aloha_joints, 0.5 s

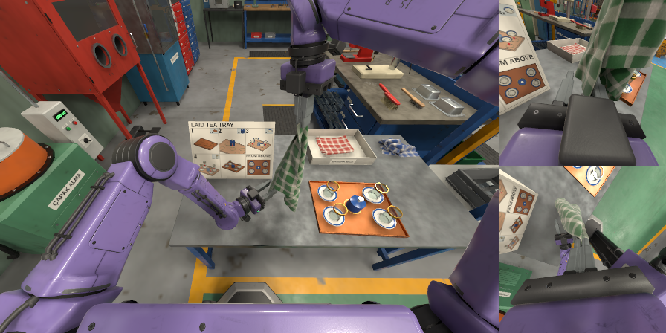R joints 144 19 57 77 90 134 39, 471 -128 1304, -15 -15 -98, -69 -69 21, 2. L joints 105 -5 24 104 -62 84 -40, 498 -85 967, 61 -79 -7, -79 -61 0, 34. Torso joints 829. Base. Head 0 50. Camera 127 0 1541, 64 0 -77, 0 -100 0
[1.831, -0.093, 0.413, 1.814, -1.086, 1.463, -0.695, 0.37, 2.506, 0.324, 0.991, 1.337, 1.571, 2.347, 0.688, 0.02, 0.829, 0.000, 0.000, 0.000, 0.002, 0.872]

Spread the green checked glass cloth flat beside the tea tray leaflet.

[1.831, -0.094, 0.413, 1.814, -1.086, 1.463, -0.695, 0.37, 2.507, 0.324, 0.991, 1.337, 1.571, 2.347, 0.688, 0.06, 0.829, 0.000, 0.000, 0.000, 0.003, 0.872]
